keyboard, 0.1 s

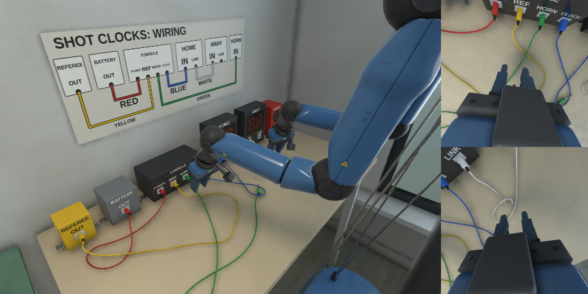R 208 529 894, -13 93 36, 93 -1 36, 31. L -88 530 678, -26 93 27, 71 0 70, 31. Base. Camera 640, -1 49 87, 100 3 0

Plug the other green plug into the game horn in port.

R> a11 f5 s22 e3 L> d1 r1 s10
